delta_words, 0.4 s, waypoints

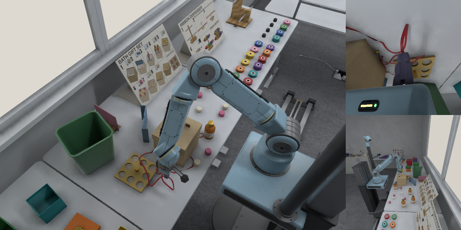R -20 1017 533, -1 100 0, -46 0 -89, 0. Base. Camera 1093, 0 76 65, 100 -1 0

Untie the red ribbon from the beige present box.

R right 7 down 16 tipaway 0 open 1
